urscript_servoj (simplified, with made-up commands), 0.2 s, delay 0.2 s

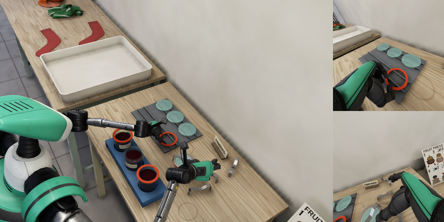R joints 63 76 -37 111 59 -52 93, 630 -314 193, 49 58 -65, 77 -64 0, 96, tips 15 -12 123, 24 105 124, 7 107 125, -10 40 66, -21 39 60. L joints 80 5 -64 79 15 -100 119, 659 -25 68, 39 -26 -88, -55 -84 1, 9, tips 18 -30 106, 18 -65 108, 7 -44 74, -10 -41 66, -22 -39 59. Torso joints 157. Base. Camera -8 -814 1186, 48 56 -68, 78 -62 5
right: servoj([1.1016, 1.3311, -0.6509, 1.9401, 1.0293, -0.9118, 1.6287])
right: rq_move(0)
right: set_thumb([0.015, -0.012, 0.123])
right: set_index([0.024, 0.105, 0.124])
right: set_middle([0.007, 0.107, 0.125])
right: set_ring([-0.010, 0.040, 0.066])
right: set_little([-0.021, 0.039, 0.060])
left: servoj([1.3927, 0.0910, -1.1206, 1.3770, 0.2667, -1.7534, 2.0855])
left: rq_move(230)
left: set_thumb([0.018, -0.030, 0.106])
left: set_index([0.018, -0.065, 0.108])
left: set_middle([0.007, -0.044, 0.074])
left: set_ring([-0.010, -0.041, 0.066])
left: set_little([-0.022, -0.039, 0.059])
set_torso([0.157])
set_base([0.000, 0.000, 0.0000])

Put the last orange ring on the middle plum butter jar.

right: servoj([1.1017, 1.3315, -0.6506, 1.9401, 1.0301, -0.9113, 1.6281])
right: set_index([0.024, 0.106, 0.124])
right: set_ring([-0.010, 0.040, 0.067])
left: servoj([1.4359, -0.0052, -1.0926, 1.0316, 0.2039, -1.7116, 2.1644])
left: rq_move(231)
left: set_index([0.018, -0.065, 0.107])
left: set_middle([0.007, -0.043, 0.073])
left: set_little([-0.021, -0.039, 0.059])
set_base([0.000, 0.000, 0.0002])
